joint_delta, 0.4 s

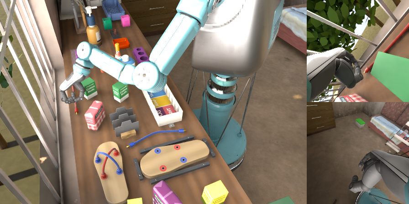R joints 64 58 -80 142 -130 114 18, 362 -277 136, 42 17 -89, -32 -89 -32, 21, tips 17 21 106, 17 71 107, 6 44 73. L joints 19 43 -8 91 3 -91 53, 441 550 45, -28 19 -94, -56 -83 0, 0, tips 18 -40 104, 20 -51 105, 7 -44 68. Torso joints 254. Base. Camera -186 955 707, 38 -61 -69, -85 -53 0

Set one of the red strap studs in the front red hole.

R500500500500500500500502t499499500i500503500m500500500 L490501498488501532494520t499517502i497480503m499500505 B500500500
